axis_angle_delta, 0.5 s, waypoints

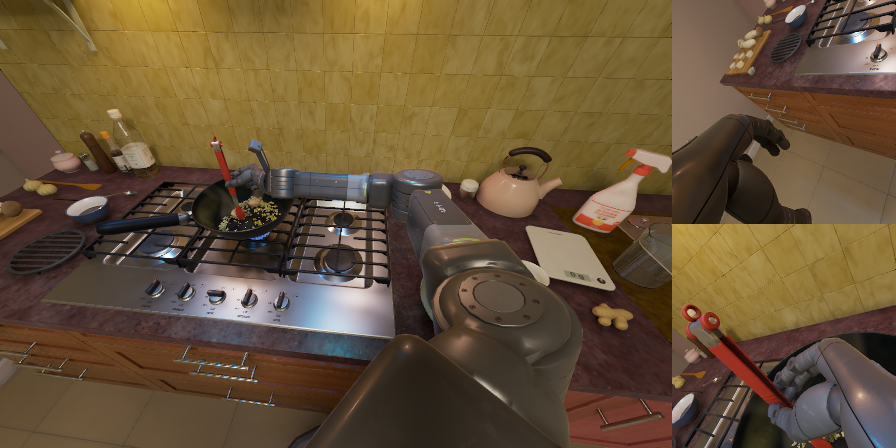R 693 -281 187, 67 64 -37, 68 -74 -5, 6, tips 16 36 124, 24 57 126, 6 57 124, -10 43 56, -22 42 51. L 385 293 223, 0 0 -100, -100 0 0, 68, tips 15 -5 125, 24 -88 125, 7 -89 126, -10 -41 66, -22 -39 59. Base. Head -46 42. Camera 52 -59 569, 52 -53 -67, -72 -70 0

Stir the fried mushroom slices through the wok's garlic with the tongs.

right position: -6.7 -2.4 0.1; rotation: 0.07 -0.48 -0.87 0.2; gripper: 0.0; thumb: 0.3 1.4 -0.5; index: -0.2 -0.9 -0.3; middle: 0.0 -0.7 -0.3; ring: 0.0 0.0 0.0; little: 0.0 0.0 0.0
left position: -0.2 -0.1 0.1; rotation: 0.07 -1.00 0.06 0.1; gripper: 6.8; thumb: 0.0 0.0 0.0; index: 0.0 0.0 0.0; middle: 0.0 -0.1 0.0; ring: 0.0 -0.1 0.0; little: 0.0 0.0 -0.1
base: 0.0 0.0 0.0
